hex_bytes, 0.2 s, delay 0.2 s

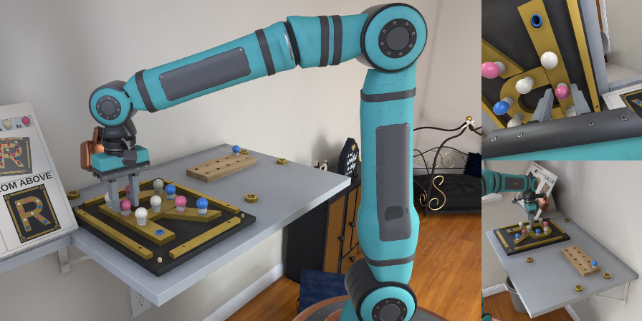R -253 381 784, 0 100 0, -73 0 -68, 34. Camera 437, 0 33 94, 100 -1 0

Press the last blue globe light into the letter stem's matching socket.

8027FA775800800800B0A
